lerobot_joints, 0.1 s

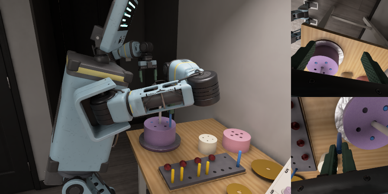R joints 123 31 -92 118 104 -89 -99, 375 -94 1086, 0 0 -100, -10 99 0, 11. L joints 134 63 -95 114 114 -95 -37, 406 284 1156, 0 -15 -99, 100 0 0, 90. Torso joints 473. Base. Camera -67 -913 1478, 33 88 -33, 93 -36 -1
{"right_j1.pos": 123.1, "right_j2.pos": 31.2, "right_j3.pos": -92.1, "right_j4.pos": 118.2, "right_j5.pos": 104.3, "right_j6.pos": -89.1, "right_j7.pos": -99.1, "right_grip.pos": 10, "left_j1.pos": 133.8, "left_j2.pos": 62.8, "left_j3.pos": -95.1, "left_j4.pos": 113.6, "left_j5.pos": 113.8, "left_j6.pos": -94.7, "left_j7.pos": -37.1, "left_grip.pos": 82, "t1.pos": 472.7, "forward.pos": 0.0, "left.pos": 0.0, "turn_left.pos": 0.0}

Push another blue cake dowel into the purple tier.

{"right_j1.pos": 124.4, "right_j2.pos": 24.1, "right_j3.pos": -90.1, "right_j4.pos": 118.1, "right_j5.pos": 106.7, "right_j6.pos": -88.9, "right_j7.pos": -95.4, "right_grip.pos": 8, "left_j1.pos": 133.6, "left_j2.pos": 62.9, "left_j3.pos": -95.2, "left_j4.pos": 113.6, "left_j5.pos": 113.7, "left_j6.pos": -94.6, "left_j7.pos": -37.2, "left_grip.pos": 82, "t1.pos": 473.0, "forward.pos": 0.0, "left.pos": -0.1, "turn_left.pos": 0.0}
